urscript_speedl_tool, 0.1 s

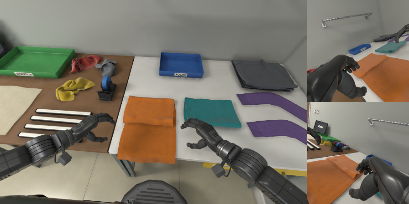R 135 540 245, -51 81 28, -25 -46 85, 57, tips 15 11 124, 21 83 125, 4 83 126, -13 84 121, -27 85 109. L -187 541 268, 55 81 21, -37 46 -81, 57, tips 15 -11 124, 21 -83 125, 4 -83 125, -13 -83 121, -28 -86 110. Base. Head 4 52. Camera 1438, 0 79 61, 100 0 0

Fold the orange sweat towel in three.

speedl(in_tool([0.059, -0.069, 0.007, -0.58, -0.38, -0.18]), a=5) # right
rq_move(103) # right
set_thumb([0.000, 0.000, 0.000]) # right
set_index([0.000, 0.000, 0.000]) # right
set_middle([0.000, 0.000, 0.000]) # right
set_ring([0.000, 0.000, 0.000]) # right
set_little([0.000, 0.000, 0.000]) # right
speedl(in_tool([0.056, 0.063, 0.003, 0.45, -0.41, 0.15]), a=5) # left
rq_move(103) # left
set_thumb([0.000, 0.000, 0.000]) # left
set_index([0.000, 0.000, 0.000]) # left
set_middle([0.000, 0.000, 0.000]) # left
set_ring([0.000, 0.000, 0.000]) # left
set_little([0.000, 0.000, 0.000]) # left
set_base([0.000, 0.000, 0.00])
set_head([0.00, 0.00])
